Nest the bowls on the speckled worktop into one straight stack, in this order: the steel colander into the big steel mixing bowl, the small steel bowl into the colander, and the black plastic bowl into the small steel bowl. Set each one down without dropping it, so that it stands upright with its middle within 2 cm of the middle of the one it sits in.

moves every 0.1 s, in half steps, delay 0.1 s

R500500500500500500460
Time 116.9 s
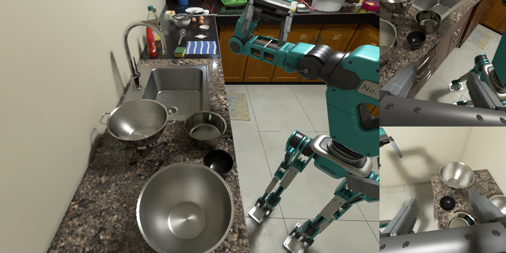C546 R548553384474557422404476514094e553586461 L589591306464563569590504543094e672589247

R494514506500502500460
R484534514502504498460
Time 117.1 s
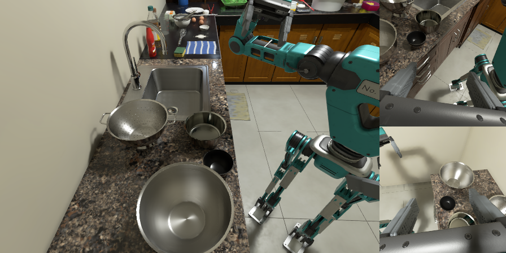C546 R548553384474557422404476514094e553586461 L589591306464563569590504543094e672589247

R471558521502510498500
R461576529502514498500
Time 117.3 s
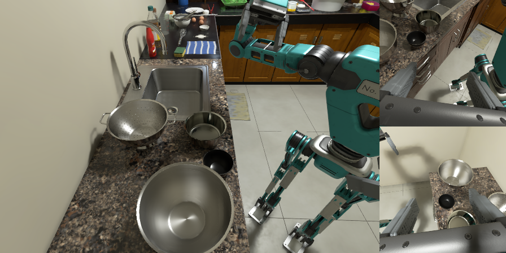C546 R546558386473558423404476516094e554590462 L589591306464563569590504543094e672589247

R455584533500520496500
R451586535500526492460
